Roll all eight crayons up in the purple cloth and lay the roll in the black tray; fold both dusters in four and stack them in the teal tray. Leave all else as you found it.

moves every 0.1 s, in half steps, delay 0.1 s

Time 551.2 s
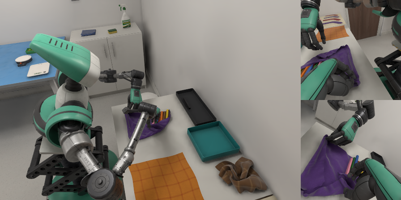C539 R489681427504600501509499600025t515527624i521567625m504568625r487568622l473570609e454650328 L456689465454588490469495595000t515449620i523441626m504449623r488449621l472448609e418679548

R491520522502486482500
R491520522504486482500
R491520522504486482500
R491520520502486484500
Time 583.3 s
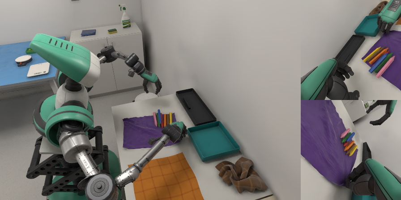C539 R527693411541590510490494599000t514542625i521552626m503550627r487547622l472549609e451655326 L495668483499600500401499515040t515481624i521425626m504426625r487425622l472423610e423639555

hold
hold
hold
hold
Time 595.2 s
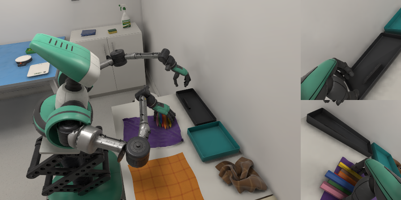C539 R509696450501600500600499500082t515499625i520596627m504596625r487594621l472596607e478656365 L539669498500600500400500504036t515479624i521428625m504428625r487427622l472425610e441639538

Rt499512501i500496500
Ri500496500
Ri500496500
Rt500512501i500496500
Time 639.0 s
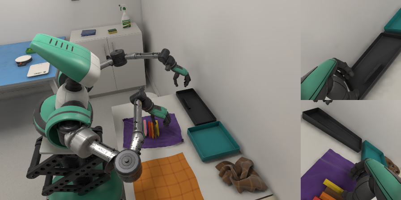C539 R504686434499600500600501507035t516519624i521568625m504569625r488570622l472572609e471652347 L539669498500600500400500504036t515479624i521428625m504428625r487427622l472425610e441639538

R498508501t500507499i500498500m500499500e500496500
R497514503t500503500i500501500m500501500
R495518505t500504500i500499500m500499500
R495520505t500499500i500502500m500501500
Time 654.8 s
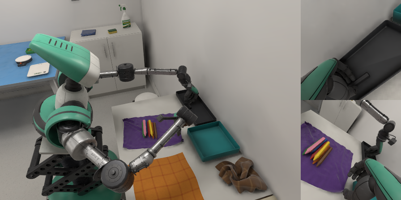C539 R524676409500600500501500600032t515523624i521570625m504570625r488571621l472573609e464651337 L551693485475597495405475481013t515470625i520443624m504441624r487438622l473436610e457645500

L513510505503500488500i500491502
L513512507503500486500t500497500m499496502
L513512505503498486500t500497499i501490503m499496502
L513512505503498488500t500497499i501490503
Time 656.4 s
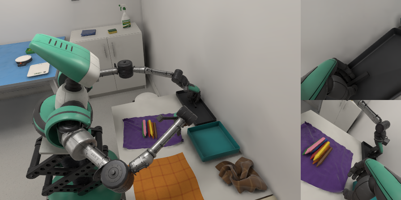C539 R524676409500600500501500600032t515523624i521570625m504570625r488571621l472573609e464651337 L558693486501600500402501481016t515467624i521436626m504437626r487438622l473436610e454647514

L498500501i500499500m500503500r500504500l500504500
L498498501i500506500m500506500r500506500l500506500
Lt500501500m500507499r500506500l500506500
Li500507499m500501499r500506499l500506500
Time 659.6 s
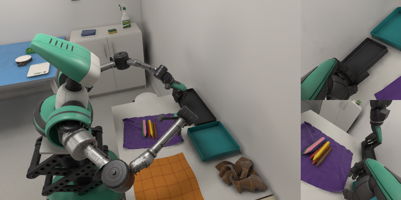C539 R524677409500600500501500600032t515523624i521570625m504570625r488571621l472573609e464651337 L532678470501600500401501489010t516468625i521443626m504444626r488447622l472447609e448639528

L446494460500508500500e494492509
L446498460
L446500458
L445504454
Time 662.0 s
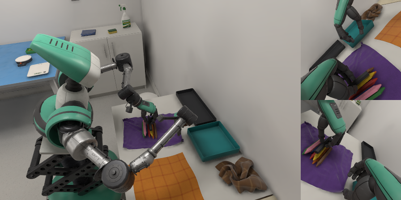C539 R524677409500600500501500600032t515523624i521570625m504570625r488571621l472573609e464651337 L490684434501600500400501498009t516468625i521443625m504444625r488447622l472447609e452637518

L491508488498502500500
L494510492
L497510495i500504499
L497510497
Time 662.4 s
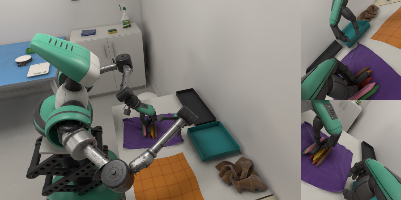C539 R524677409500600500501500600032t515523624i521570625m504570625r488571621l472573609e464651337 L488686431501600500400501500009t516468625i521443625m504444625r488447622l472447609e453638517

L495510497
L497510497
L499506498
hold
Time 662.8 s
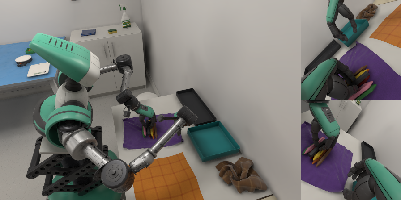C539 R524677409500600500501500600032t515523624i521570625m504570625r488571621l472573609e464651337 L487688431500600500400500500009t516467625i521442626m504444625r488447622l472447609e453639516

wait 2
L498502500t500494498i500503499m500503499
Lt500498500i500501500m500501500
Lt500501500i500499500m500499500r500499500
Lt500501500i500499500m500499500r500498500l500498500
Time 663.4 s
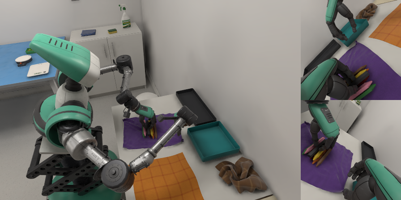C539 R524677409500600500501500600032t515523624i521570625m504570625r488571621l472573609e464651337 L487689430501600500400501500010t516468625i521442626m504444626r488447622l472447609e453640516

Lt500502500i500498500m500498500r500497500l500497500
Lt500505500i500493500m500492500r500491500l500489500
Lt500505500i500492500m500491500r500491500l500489500
Lt500503500r500490500
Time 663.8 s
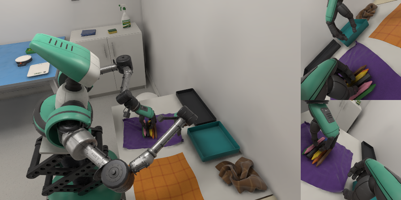C539 R524677409500600500501500600032t515523624i521570625m504570625r488571621l472573609e464651337 L487689430501600500400501500015t515470625i521439626m504441626r488443622l472443609e453640516

Ll500493500
hold
Lt499500499
hold
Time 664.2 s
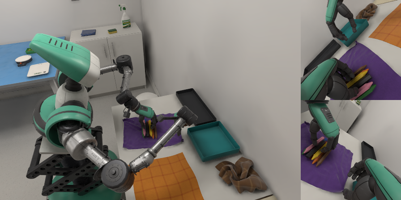C539 R524677409500600500501500600032t515523624i521570625m504570625r488571621l472573609e464651337 L487689430501600500400501500024t516473625i521433626m504434626r488434622l472433609e453639516

hold
hold
L500498502t500502500m500499499r500499500l500499500
L500490502
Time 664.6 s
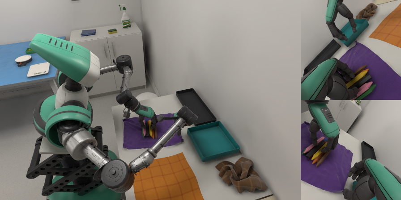C539 R524677409500600500501500600032t515523624i521570625m504570625r488571621l472573609e464651337 L487689430501600500400501500024t515473624i521433626m504434626r488433622l472431609e453640516

L500482502m500499500
L500478502t500500501
L500480502
L500488502
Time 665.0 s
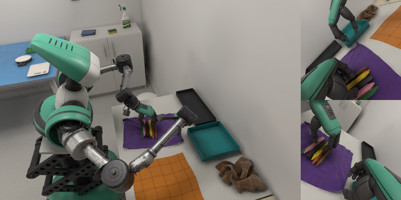C539 R524677409500600500501500600032t515523624i521570625m504570625r488571621l472573609e464651337 L487686431501600500400501500026t515474624i521433626m504433625r488432622l472430609e453638516

hold
hold
hold
L487498528503498503500
L476498558506496508500e484492543
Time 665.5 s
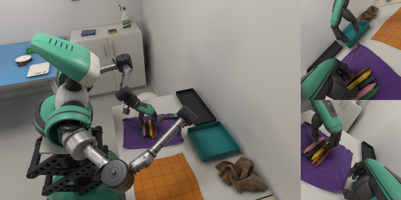C539 R524677409500600500501500600032t515523624i521570625m504570625r488571621l472573609e464651337 L487684431501600500400501500026t515474625i521433626m504433625r488432622l472430609e453638517

L473496572506494508500e477492554
L473498570506494508500e475496552
L475500562506494510500e475496543
L477504554506494510500
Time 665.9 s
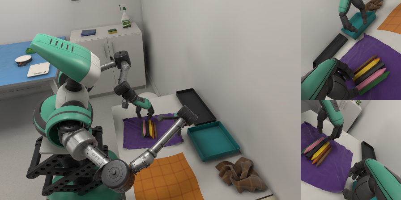C539 R524677410500600500501500600032t515523624i521570625m504570625r488571621l472573609e464651337 L482684445496600504400496496026t515474625i521433626m504433625r488432622l472430609e448637527

L482508541505496505500
L487516530
L493518519
L497518514
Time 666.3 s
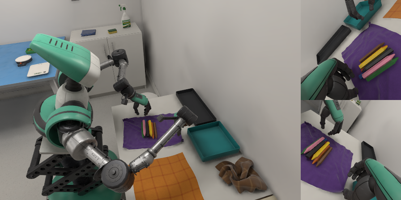C539 R524677409500600500501500600032t515523624i521570625m504570625r488571621l472573609e464651337 L478685454491599506401492493026t515474625i521433626m504433625r488432622l472430609e444638534

L499512506
hold
hold
hold
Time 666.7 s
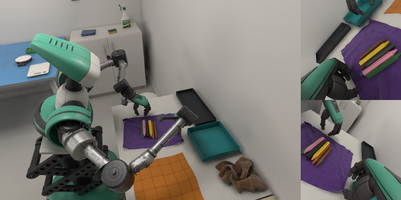C539 R524677409500600500501500600032t515523624i521570625m504570625r488571621l472573609e464651337 L477689456491599506401491493026t515474625i521433626m504433625r488432622l472430609e443639536

L500506500
L500514500
L498516500
L498516500
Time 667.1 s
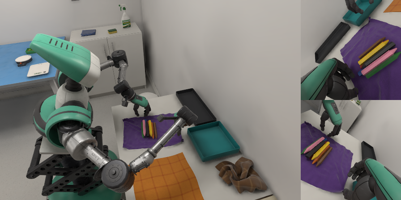C539 R524677409500600500501500600032t515523624i521570625m504570625r488571621l472573609e464651337 L477691456491599507401491493026t515474625i521433626m504433625r488432622l472430609e443640536

L498516500
L498514500
L499508496
L500502492
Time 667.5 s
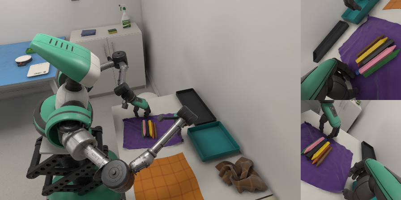C539 R524677409500600500501500600032t515523624i521570625m504570625r488571621l472573609e464651337 L477694456491599507401491493026t515474625i521433626m504433625r488432622l472430609e443642536

L502500490
L501500488
L501498488
L501498488
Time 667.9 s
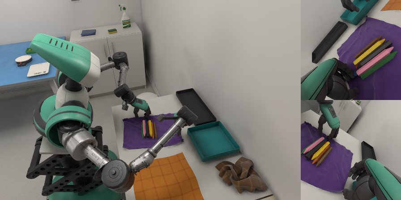C539 R524677409500600500501500600032t515523624i521570625m504570625r488571621l472573609e464651337 L477694454491599507401491493026t515474625i521433626m504433625r488432622l472430609e445642534

L501498488
L500500490
hold
hold
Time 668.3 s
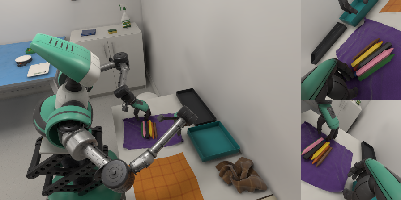C539 R524677409500600500501500600032t515523624i521570625m504570625r488571621l472573609e464651337 L478694451491599507401491493026t515474625i521433626m504433625r488432622l472430609e446642532

hold
L503484507t500502500i500497500m500498500r500498500l500498500e494486507
L509470514498502500500t500501500i500498500r500499500e488480516
L516466518497514495500t500502500i500497500m500497500r500497500l500497500
L523470518495526495500r500498500
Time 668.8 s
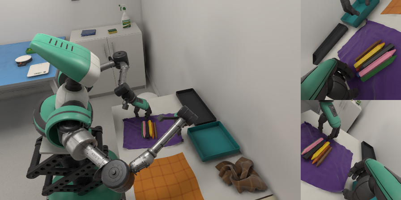C539 R524677409500600500501500600032t515523624i521570625m504570625r488571621l472573609e464651337 L478692452491599506401492493028t515475625i521432626m504432625r488431622l472429609e445640533

L529470515493530494500
L534474514494532492500
L536478513494532492500
L537480511493532494500
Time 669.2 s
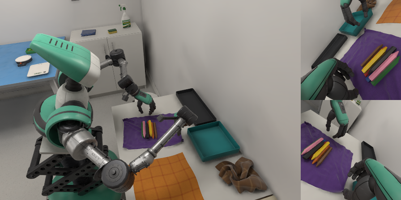C539 R524677409500600500501500600032t515523624i521570625m504570625r488571621l472573609e464651337 L485685456497600503401496515031t515476625i521430626m504429625r488429622l472427609e439640541

L537486509495534497500
L537492507499536498500
L538496503500536498500
L539498501498534500500
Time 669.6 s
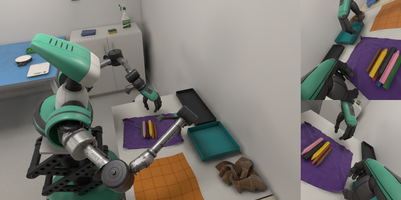C539 R524677409500600500501500600032t515523624i521570625m504570625r488571621l472573609e464651337 L492682458500600500407500537032t515476625i521430626m504429625r488429622l472427609e435642545

L539500501498534500500e505504495
L538500503500536500500
L539500501500536498500
L539500501500536498500
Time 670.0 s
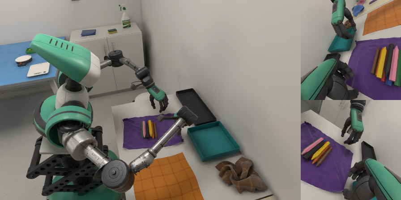C539 R524677409500600500501500600032t515523624i521570625m504570625r488571621l472573609e464651337 L502682458500600500422500563032t515476625i521430626m504429625r488429622l472427609e437643544

L541500501500536500500
L539500501500536500500
L539502501500536500500
L539500501500536500500
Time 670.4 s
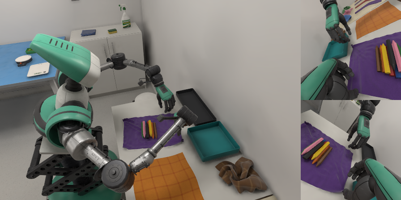C539 R524677409500600500501500600032t515523624i521570625m504570625r488571621l472573609e464651337 L510682458500600500440500580032t515476625i521430626m504429625r488429622l472427609e441646539

L539500501500536498500
L537498500499534498500
L522500501498520500500
L506500501500506500500
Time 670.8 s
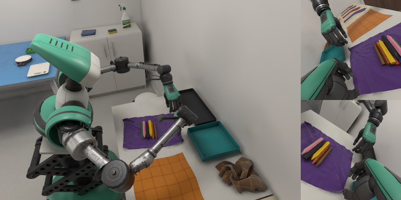C539 R524677409500600500501500600032t515523624i521570625m504570625r488571621l472573609e464651337 L519682458500600500466500594032t515476625i521430626m504429625r488429622l472427609e447649530

hold
hold
B499499500
B493495500
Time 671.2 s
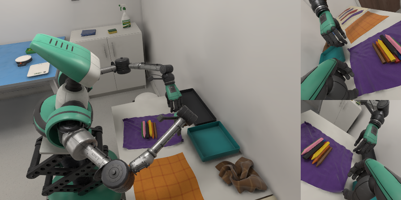C539 R524677409500600500501500600032t515523624i521570625m504570625r488571621l472573609e464651337 L520682458500600500469500595032t515476625i521430626m504429625r488429622l472427609e448649529

B482488500
B472481500
B469478500
B473481500
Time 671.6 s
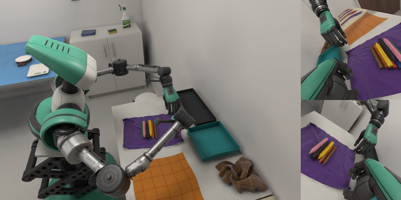C539 R519677404500600500501500600032t515523624i521570625m504570625r488571621l472573609e458651331 L515682453500600499469501595032t515476625i521430626m504429625r488429622l472427609e442649522

B483488501
hold
hold
hold
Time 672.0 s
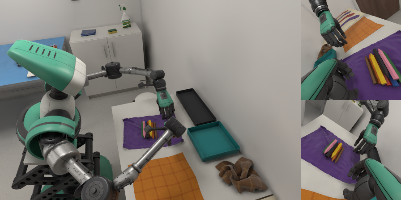C539 R512676396500600501501499600032t515523624i521570625m504570625r488571621l472573609e452651323 L508681445500600500469500595032t515476625i521430626m504429625r488429622l472427609e435649515

hold
hold
hold
hold
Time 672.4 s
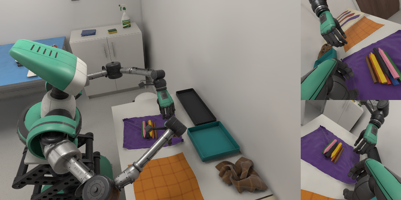C539 R512676396500600500501500600032t515523624i521570625m504570625r488571621l472573609e452651323 L508681445500600500469500595032t515476625i521430626m504429625r488429622l472427609e435649515

hold
hold
hold
R463500510 L466492506500504500500
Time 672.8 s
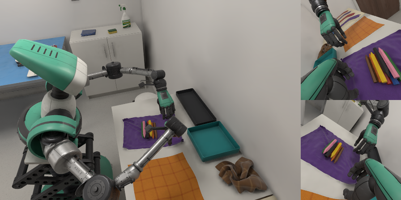C539 R512677396500600500501500600032t515523624i521570625m504570625r488571621l472573609e452651324 L508682445500600500469500595032t515476625i521430626m504429625r488429622l472427609e435649515

R427500520500498500500 L431486514500508500500
R412496522500496500500 L415482519500510498500
R412498522 L416482517500512500500
R417502519500498500500 L418486515501512502500e462496546
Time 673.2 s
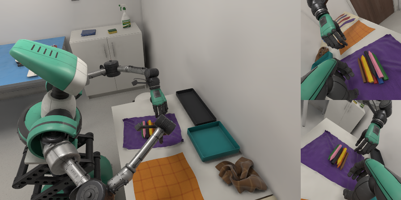C539 R500676400500600500499500600032t515523624i521570625m504570625r488571621l472573609e447651319 L496679448501600500473500596032t515476625i521430626m504429625r488429622l472427609e430649524

R422506518500498502500 L423492512501510502500e461494542
R426508515500498502500 L426500509500506500500e460500540
R431512512 L428506508
R434516509 L431514504
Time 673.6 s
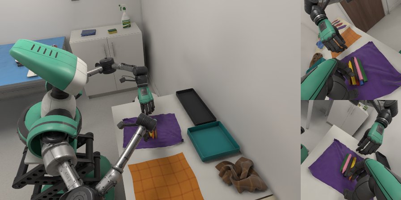C539 R483678404501600500498500600032t515523624i521570625m504570625r488571621l472573609e440650313 L479678450501600500480500598032t515476625i521430626m504429625r488429622l472427609e421649533

R439518506 L436516501
R439520506 L436518501
R437520506 L436518501
R437518506 L436518501
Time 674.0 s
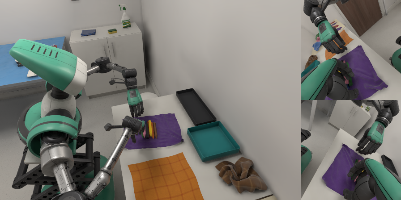C539 R471681405501600500498500600032t515523624i521570625m504570625r488571621l472573609e434649309 L467681451501600500480500598032t515476625i521430626m504429625r488429622l472427609e413651540

R443518505 L440518502e464498520
R466510504 L463512501
R489502502
hold
